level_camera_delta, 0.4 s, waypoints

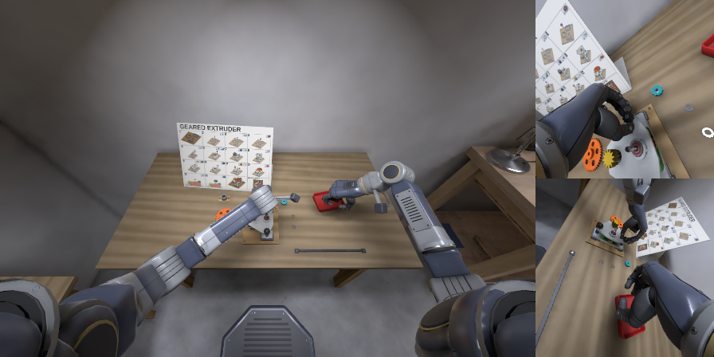R 251 606 370, 0 100 0, -94 0 34, 10, tips 17 29 107, 18 65 108, 6 43 74, -10 40 66, -21 39 60. L -4 664 415, 0 100 0, 5 0 -100, 19, tips 15 -28 125, 24 -62 127, 6 -62 125, -10 -40 66, -21 -39 59. Base. Head 0 50. Camera 733, 0 77 64, 100 0 0

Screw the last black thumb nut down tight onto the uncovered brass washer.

R500500500t500500500i500500500m500500500r500500500l501500500 L501500500500518500482t501483496i498511496m500505497r500500497l500500497 B500500500
